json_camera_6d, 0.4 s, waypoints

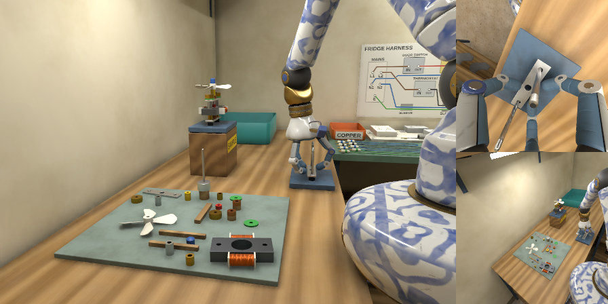R 215 50 882, 17 96 20, -96 12 26, 37, tips 0 -27 133, 23 13 132, -23 13 132. Base. Camera 290, -1 -97 -24
{"arm": {"position": [0.215, 0.050, 0.882], "rotation": [-0.226, 0.236, -0.945, -0.958, 0.120, 0.260], "gripper": 0.037, "thumb": [0.000, -0.027, 0.133], "index": [0.023, 0.013, 0.132], "middle": [-0.023, 0.013, 0.132]}, "base": [0.000, 0.000, 0.000]}

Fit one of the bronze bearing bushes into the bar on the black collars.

{"arm": {"position": [0.216, 0.032, 0.878], "rotation": [-0.226, 0.236, -0.945, -0.958, 0.120, 0.260], "gripper": 0.039, "thumb": [0.000, -0.028, 0.133], "index": [0.024, 0.013, 0.132], "middle": [-0.024, 0.014, 0.133]}, "base": [0.000, 0.000, 0.000]}
